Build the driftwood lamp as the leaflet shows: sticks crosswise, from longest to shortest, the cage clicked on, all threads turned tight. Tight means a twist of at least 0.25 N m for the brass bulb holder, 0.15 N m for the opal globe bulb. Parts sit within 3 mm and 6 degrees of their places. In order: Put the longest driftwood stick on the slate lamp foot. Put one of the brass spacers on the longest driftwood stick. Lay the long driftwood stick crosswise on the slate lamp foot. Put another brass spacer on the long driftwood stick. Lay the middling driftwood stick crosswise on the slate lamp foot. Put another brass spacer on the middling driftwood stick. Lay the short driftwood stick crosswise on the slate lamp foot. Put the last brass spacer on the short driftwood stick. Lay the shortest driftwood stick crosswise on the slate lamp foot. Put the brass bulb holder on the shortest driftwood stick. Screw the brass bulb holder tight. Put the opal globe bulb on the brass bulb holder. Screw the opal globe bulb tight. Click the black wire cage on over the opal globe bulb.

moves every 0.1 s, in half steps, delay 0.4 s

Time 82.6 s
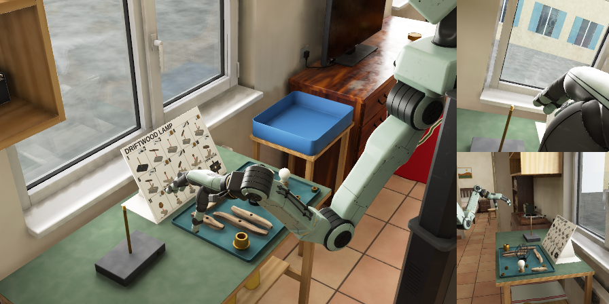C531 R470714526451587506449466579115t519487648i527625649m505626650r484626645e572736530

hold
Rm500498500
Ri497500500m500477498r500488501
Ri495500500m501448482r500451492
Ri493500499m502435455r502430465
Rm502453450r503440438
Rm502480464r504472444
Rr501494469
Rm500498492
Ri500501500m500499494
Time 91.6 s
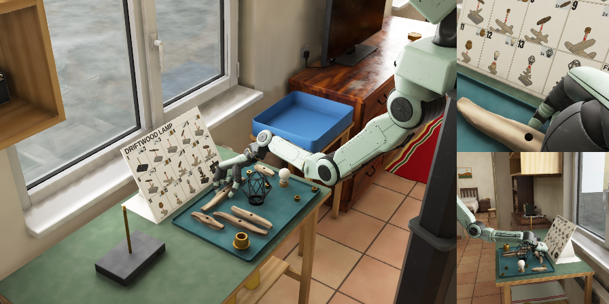C531 R495794654479587455410500543020t520527649i520581650m508552590r486548580e587733603

R500500500t499507499i501493498m500500498r500500499
R499488498t500514497i502487496m500499496r500500496
R495470496t500516496i502485495
R484444484t501510498i501492498m500500496r500500496
R468428468500498500500t501508498i501494498m500500496r500500497
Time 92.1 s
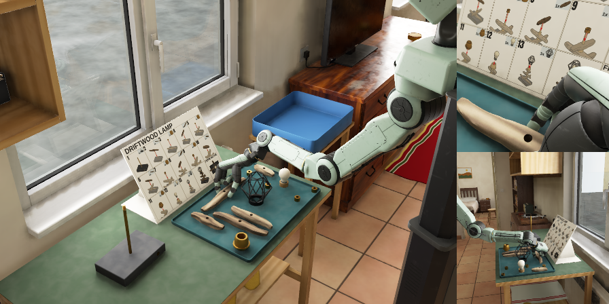C531 R495794654479587455410500543016t521529649i521577651m508552590r486548580e587733603

R451428450i501493498m500500496r500500497
R441434439500498500500t501510498i502490497m500500496r500501497
R436438435t501512497i502488496m500500496r500501497
R436438435498498501500t501514497i502486496m500500496r500501497
R439438436498496501500t502516496i502485495m500500497r500501497
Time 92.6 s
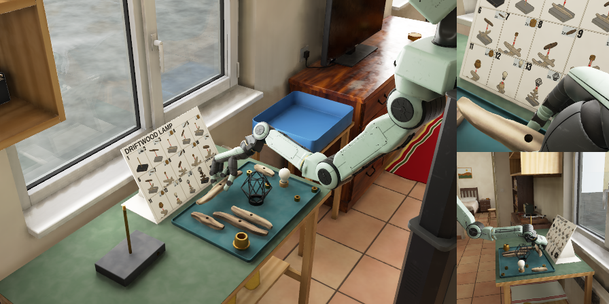C531 R490781649479587455409500542015t520530649i521576650m508552584r486548574e586735600

R437438437t502518496i502484495m500501497r500501497
R436436435500498500500
R436436435500498500500m500502498r500501498
R437436437r500501499
R437436437498496501500
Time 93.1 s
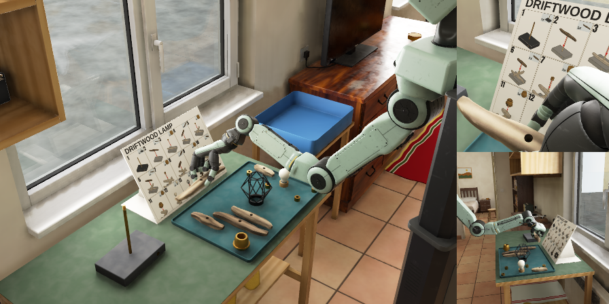C531 R473764631480587454409500540014t520531648i521575650m508552578r486550569e579734594

R439438436
R439438436
R436438435500498500500
R436436435
R439436436501498502500
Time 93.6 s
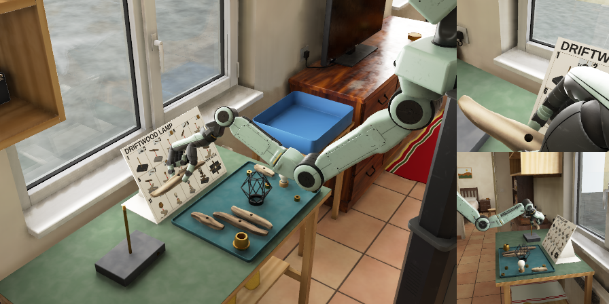C531 R455747613481586454408500538015t521531649i521575650m508554576r486551567e567728590

R439438436
R437438437500498500500
R437436437
R441438439
R445444444499498503500
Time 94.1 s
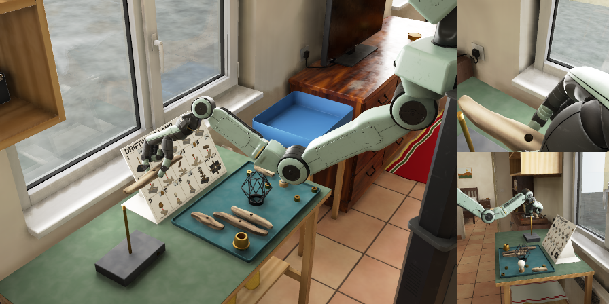C531 R437730595482587454407500537015t521531649i521575650m508554576r486551567e552718585

R460458458
R476474474
R490488490
R497496499
hold
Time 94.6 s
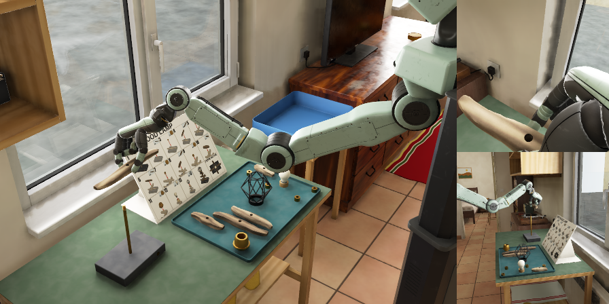C531 R421714578483586453406500535015t521531649i521575650m508554576r486551567e538703579

hold
hold
R500508500e499508498
R500524500e499522498
R500540500e500536500
R500550500e502544499
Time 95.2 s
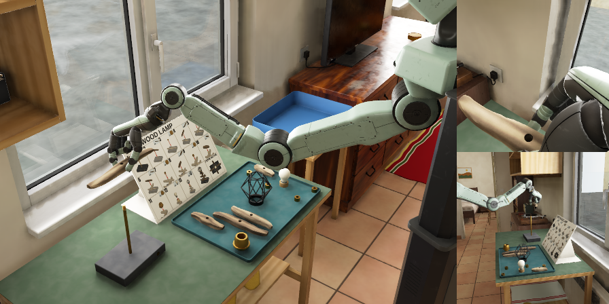C531 R419711576482586453406500535015t521531649i521575650m508554576r486551567e535699577

R501546502e502542499
R503534501e500536500
R502530499e497534499
R502534499502500499500e497536499
R500536500e497536499
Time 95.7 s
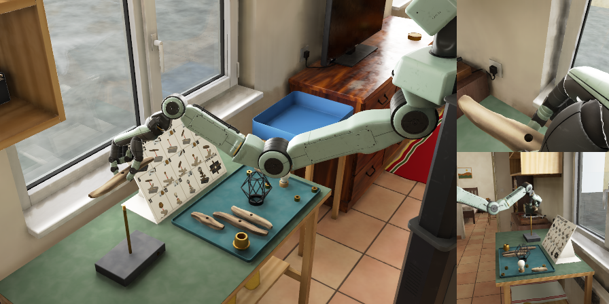C531 R419721575482586453406500535015t521531649i521575650m508554576r486551567e536706577

R500526500e497532502
R500512500e497518502
hold
hold
hold
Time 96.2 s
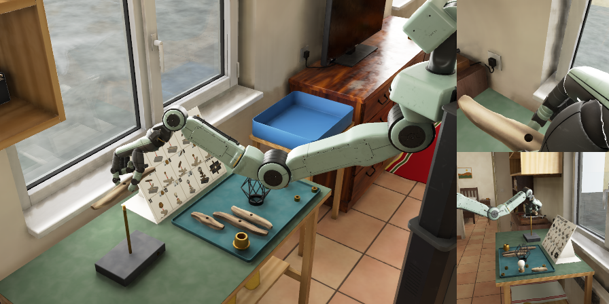C531 R419731576483587453406500535015t521531649i521575650m508554576r486551567e536717577

hold
R500502491
R500506479
R499510470
R499512466
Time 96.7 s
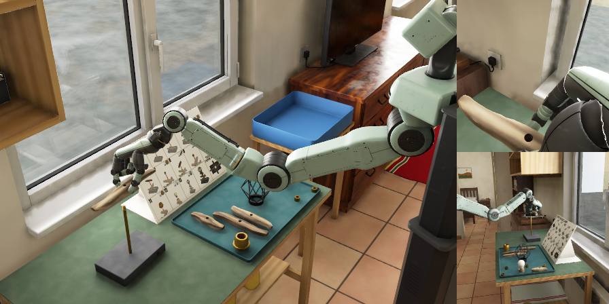C531 R419731575482587453406500535015t521531649i521575650m508554576r486551567e535719577

R498514471
R498516480
R500516488
R502512495
R502510499
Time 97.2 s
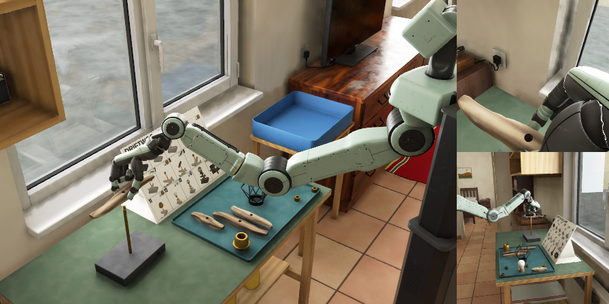C531 R419734569483587453406500535015t521531649i521575650m508554576r486551567e536721573

R500512500
R500512500
R500508500
R501504502
hold
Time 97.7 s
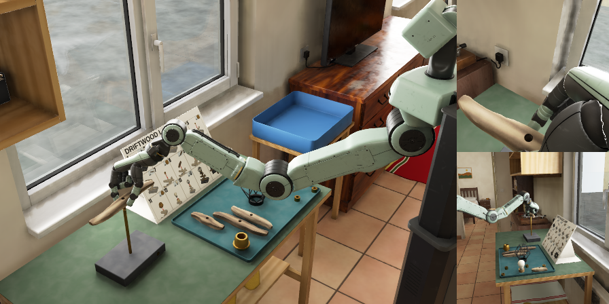C531 R419738567483587453406500535015t521531649i521575650m508554576r486551567e537723572

hold
hold
R500506500
R500514500
R502520499
R502526499
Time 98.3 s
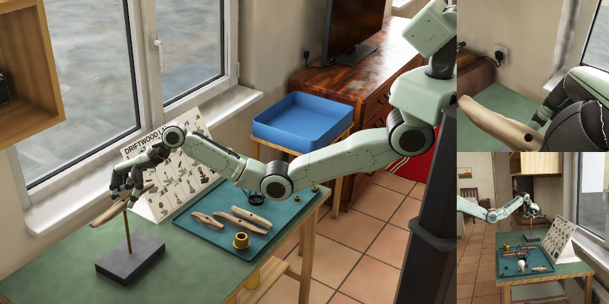C531 R419739567482587453406500535015t521531649i521575650m508554576r486551567e537724572

R500548500
R500572500
R500590500
R500600500498498501500t502517495i502485495
R501606502
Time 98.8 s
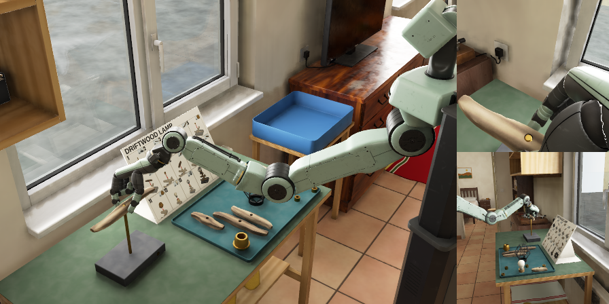C531 R419745567482587453406500535015t521531649i521575650m508554576r486551567e538726571

R501604502
R500592500
R500574500
R500548500
R500528500
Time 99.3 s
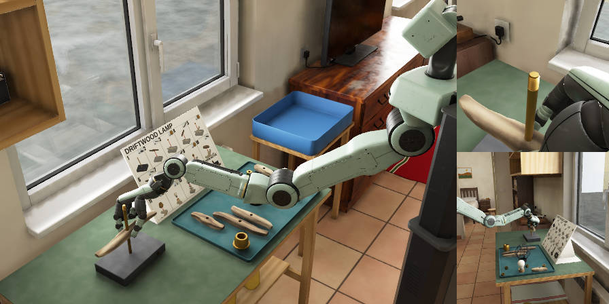C531 R419769567483586452406500533015t521531648i521576650m508554576r486551567e542731571

R500510500
Rt501511498i501490498
R500500500502500499500t501507499i501494499
hold
hold
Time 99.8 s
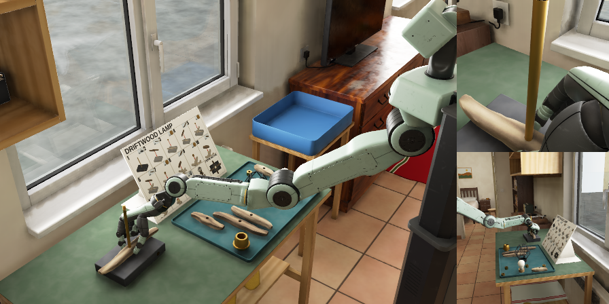C531 R419787567483586452406500534015t521531648i521576650m508554576r486551567e542732571

Rt501506499i501495499
Rt500502500i500498500
Rt500499500i500501500
hold
Rt500499500i500501500
Ri500501500
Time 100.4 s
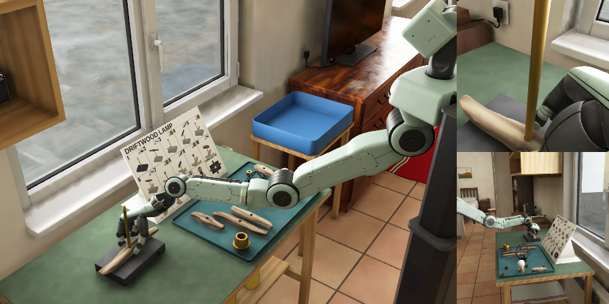C531 R419787567483587453406500534016t522530649i521576650m508554575r486551567e542731571

Rt500497500i499504500
Rt499493500i498510500m500498503r500499503
Rt499489499i498514499m500499505r500499506
Rt499493500i499514499m500501508r500499507
R500500500t499499500i499511499m500500507r500499507
Rt499503500m500500507r500499506
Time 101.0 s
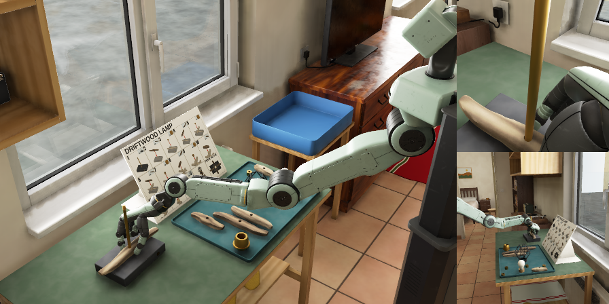C531 R419787567483587453406500534020t521528649i521579650m508554576r486551567e542731571

Ri500498501m500499506r500498505
Rt499509499i501493500m500500503r500499502
Rt500515498i502486499m500500498r500500497
Rt501519497i502483498m500500496
Rt501515497i502486498m500500496r500500496
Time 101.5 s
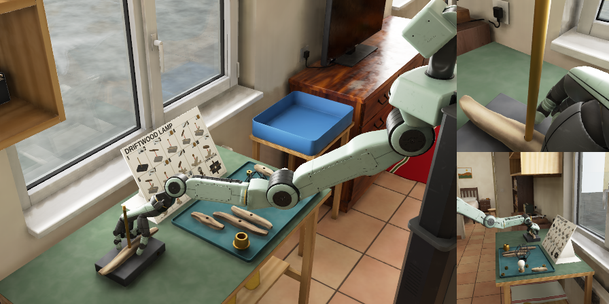C531 R419787567484587453406500534035t520521649i519596649m508553586r486549578e542731571

Rt500491501i499507501m500500503r500500504
Rt499487502i498511502m500499504
Rt499486502i498512502r500500504
Rt500495501i500504501m500500502
R503498501t500498500i500499500
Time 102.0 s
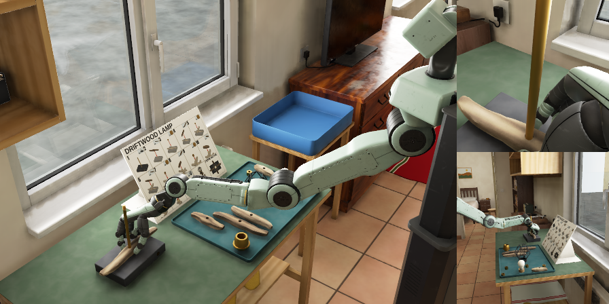C531 R419787566484587453406500534014t520533647i521579648m508553584r486549575e542732571

R505486504
R506474510t500505500i500497500
R520470516500504500500t500507500i500495500
R536472519500508500500i500495500
R545474518500510500500t500503499i500495499
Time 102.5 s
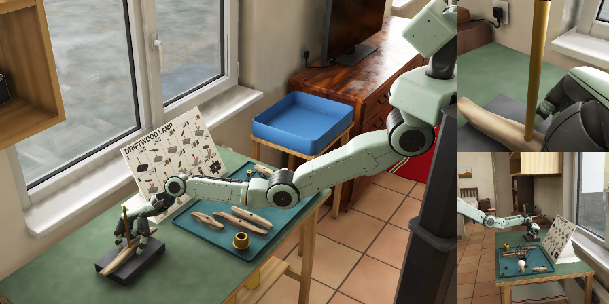C531 R419786567484587453406500534031t520521649i519590650m508552589r486549580e542731571

R553482521502514499500i500498500
R566494523501518497500
R575500522501522497500t500501500
R584502524502524499500
R593502526502526499500
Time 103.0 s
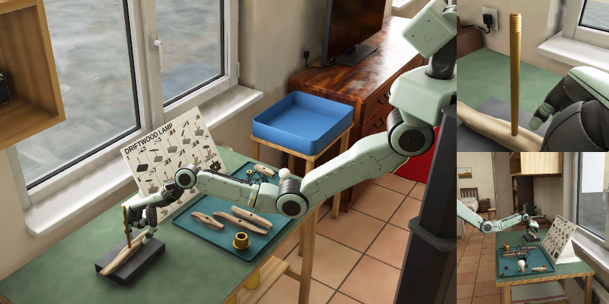C531 R427778572480587455408499540021t520528649i520584650m508552589r486549580e550740571

R600502526501528497500
R604502529500528496500
R606502530500530496500
R606502530503530496500
R607502531503530496500
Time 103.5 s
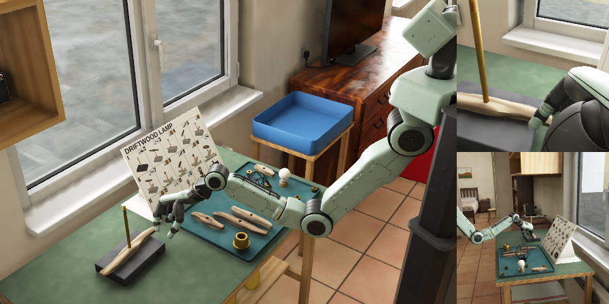C531 R446778578471588461419499558020t520529648i520584650m508552589r486549580e570757567

R607502531502530495500
R607502531502530495500
R605502532501530497500
R604502533501530497500
R604502538502532495500
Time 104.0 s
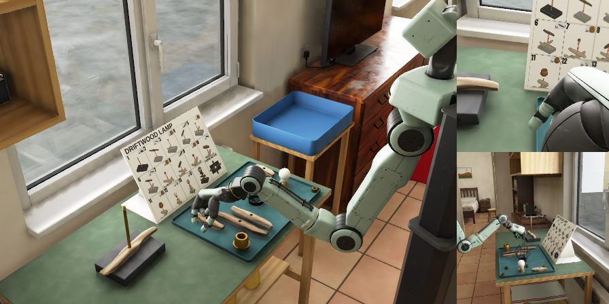C531 R475778587463588472439499579020t520529648i520584650m508552589r486549580e593768563

R600502543502532495500
R599504545500532496500
R599504550500532496500
R596502552502530495500
R593502555502532495500
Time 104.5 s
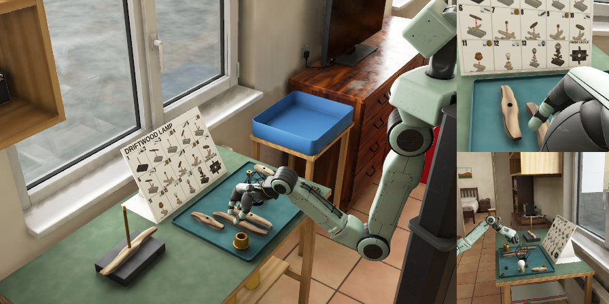C531 R504778597458589484464500593020t520529648i520584650m508552589r486549580e614772558

R591502559500532496500
R590502562500532496500
R590502562502532495500
R590500562502532495500
R590500562500532496500
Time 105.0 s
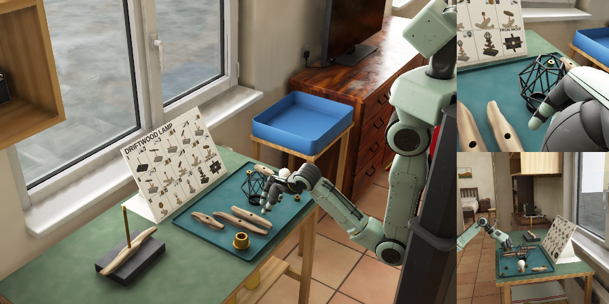C531 R533778613458591498496500600020t520529648i520584650m508552589r486549580e628773552

R590502562500532496500
R591502564502532495500
R591502564502532495500
R588502563500534496500
R585502562500532496500
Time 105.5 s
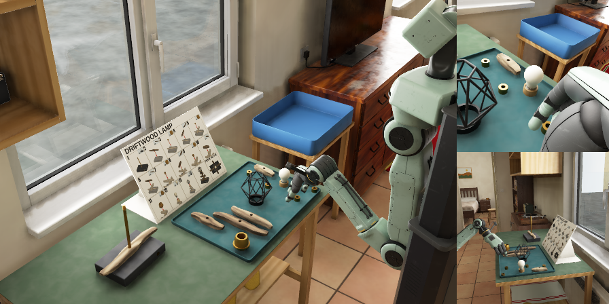C531 R555778629461592508523501597020t520529648i520584650m508552589r486549580e632772547

R583502559500530496500
R568502547501526497500
R546500534501518497500
R526500518501510497500
R508500507501504497500
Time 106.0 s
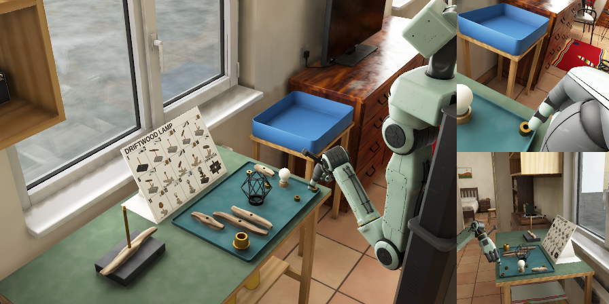C531 R582779648468593519552501585020t520529648i520584650m508552589r486549580e628772547

hold
hold
R499502503t499499501i500498500
R494508506t500503501i501496500
R485516511t500503500i501495499
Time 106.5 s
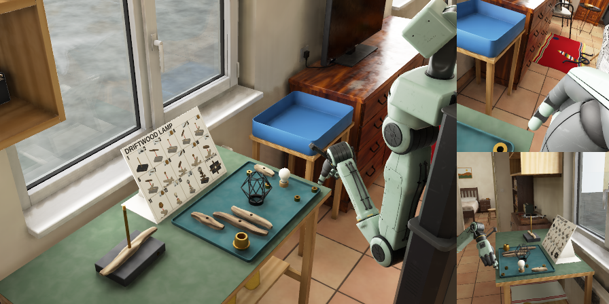C531 R591779654471593522562501579020t520529648i520584650m508552589r486549580e625773550

R474530519t500509498i501490498m500500498r500500497
R467542523t500501500i500499500m499500500r500499500
R474546519r500500501
R484542512i499504501
R493534504t500499500m500500501
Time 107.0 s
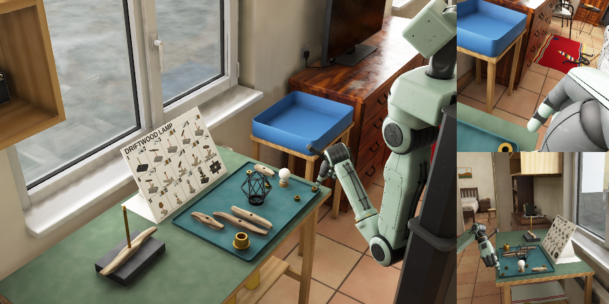C531 R589781656472593522562500579016t520531649i521580650m508552589r486549580e625773551

R497526499
R495514496i500501500
R493510492
R492512491
R492514491t500503500i500498500
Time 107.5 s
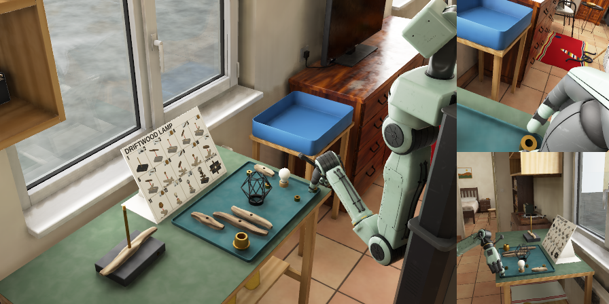C531 R584792660472593522562500579015t520532649i520579650m508552590r486549580e624773552

R493514492t500506500i500494500
hold
Rt500505500i500492499
Rt500504500i501491499
Rt500504500i500494499
